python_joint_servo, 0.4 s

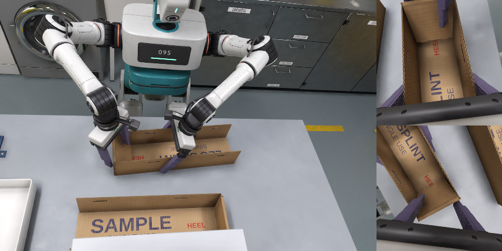R joints 128 23 -125 71 -46 83 -23, 537 -156 928, -1 12 -99, 85 -52 -7, 84. L joints 128 15 -129 84 -33 52 -41, 511 -5 876, 5 -40 -91, -99 -13 0, 120. Torso joints 196. Base. Camera 1046 -98 1775, -59 18 -79, 8 98 16
right.servo_j([2.228, 0.410, -2.178, 1.240, -0.805, 1.454, -0.400])
right.gripper.move(0.084)
left.servo_j([2.227, 0.267, -2.255, 1.474, -0.569, 0.913, -0.721])
left.gripper.move(0.120)
torso.move(0.196)
base.move(0.000, 0.000, 0.000)

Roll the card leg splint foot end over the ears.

right.servo_j([2.246, 0.350, -2.198, 1.230, -0.948, 1.549, -0.425])
left.servo_j([2.222, 0.265, -2.255, 1.474, -0.570, 0.908, -0.721])
left.gripper.move(0.115)
